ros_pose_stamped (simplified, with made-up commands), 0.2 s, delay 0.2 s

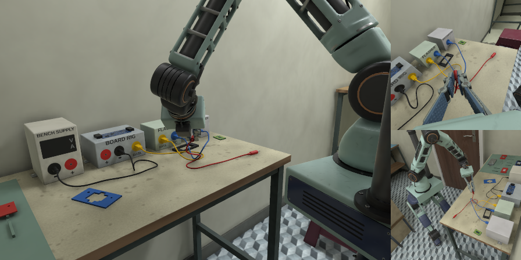R 396 235 108, 68 -41 -61, -51 -86 1, 11. Camera -280 525 340, 88 -39 -28, -42 -91 -4
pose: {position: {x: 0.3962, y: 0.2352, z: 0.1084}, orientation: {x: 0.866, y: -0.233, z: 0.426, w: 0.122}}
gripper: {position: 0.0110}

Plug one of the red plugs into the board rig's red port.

pose: {position: {x: 0.4166, y: 0.3213, z: 0.1059}, orientation: {x: 0.893, y: -0.098, z: 0.436, w: 0.054}}
gripper: {position: 0.0000}
